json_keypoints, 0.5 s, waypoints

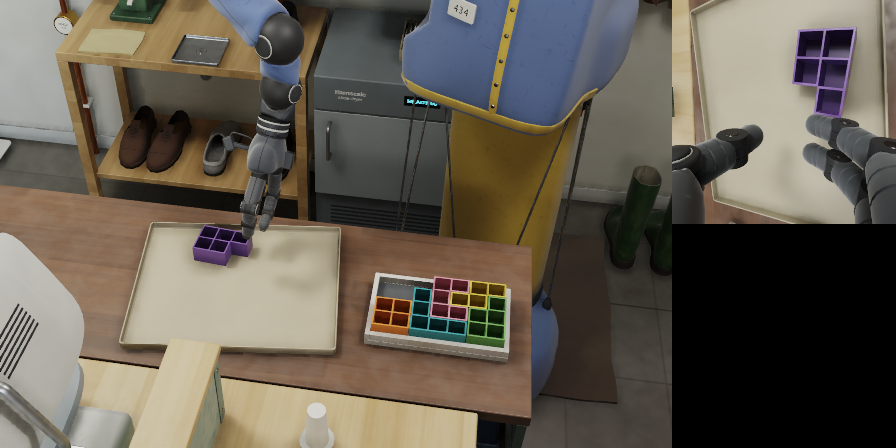R 705 -196 109, 45 3 -89, -84 -33 -44, 39, tips 0 -31 177, 15 30 178, -15 30 178. Base. Camera 1671 592 1266, -62 -39 -68, -53 85 1
{"arm": {"points": [650.7, -200.3, 215.7, 729.4, -186.8, 121.5, 680.3, -205.9, 95.9], "thumb": [0.0, -31.4, 176.5], "index": [15.2, 29.7, 178.2], "middle": [-15.2, 29.7, 178.1]}, "base": [0.0, 0.0, 0.000]}

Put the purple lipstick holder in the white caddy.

{"arm": {"points": [705.0, -268.9, 195.4, 734.0, -259.6, 75.6, 678.0, -278.0, 75.2], "thumb": [0.0, -31.5, 176.8], "index": [15.2, 30.2, 178.3], "middle": [-15.2, 30.2, 178.2]}, "base": [0.0, 0.1, 0.000]}
